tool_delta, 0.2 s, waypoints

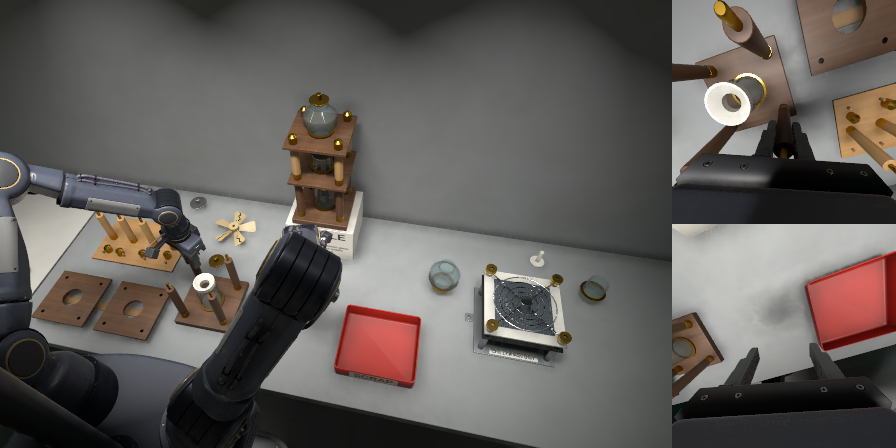R -84 906 531, 0 100 1, 90 0 -43, 72. L -414 970 689, 0 100 0, -83 0 56, 21. Base. Camera 1887, -2 77 64, 100 2 0

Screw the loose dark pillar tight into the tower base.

R500500500 L500500501500500506515 B500500500
